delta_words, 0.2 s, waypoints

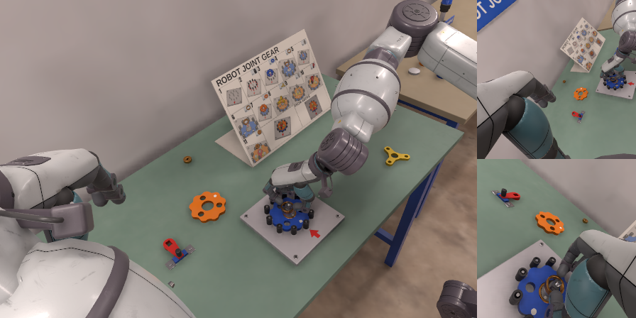R 62 776 598, -2 100 -4, -87 0 49, 15, tips 24 33 134, 26 81 136, 9 55 79. L -196 342 228, 0 100 0, 8 0 -100, 119, tips 21 14 152, 30 -130 154, 6 -130 154. Base. Camera 820, -7 70 71, 100 9 0

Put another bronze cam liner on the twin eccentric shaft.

R right 1 down 4 away 1 tipnear 3 tipleft 2 close 15t500506497i501493497m500500500 L away 2 tipaway 0 B500500500
